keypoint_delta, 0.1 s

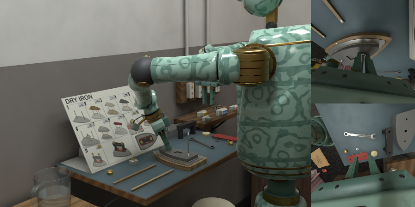R 226 343 1641, 0 100 -1, -75 1 67, 28. L 37 471 1416, 40 92 3, -9 1 100, 12. Base. Camera 525, -1 21 98, 100 3 0

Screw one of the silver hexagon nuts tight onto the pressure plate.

R500500500 L503500517505501462484501473 B500500500
